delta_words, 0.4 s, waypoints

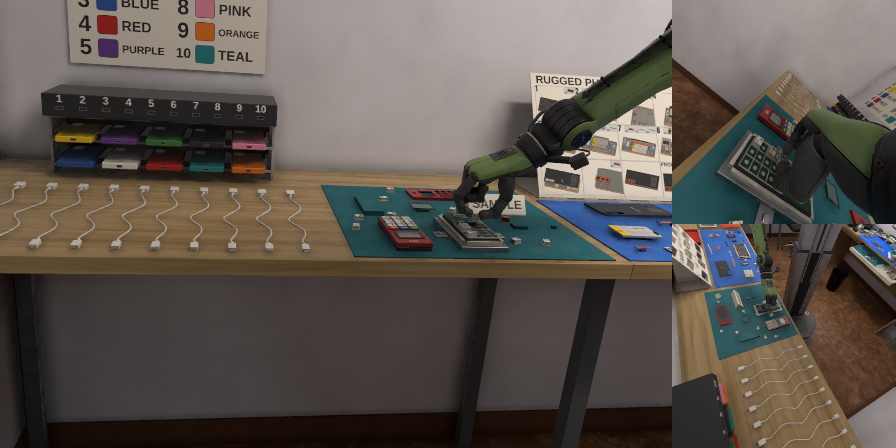R 261 317 1053, -21 97 10, -97 -19 -14, 4, tips 17 33 107, 18 58 108, 7 44 64, -10 42 58. Base. Camera 355, 2 31 95, 100 -7 0

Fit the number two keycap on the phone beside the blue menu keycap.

R right 2 ccw 1 close 3t500504498i501496498m500500500r500499501 B500500500
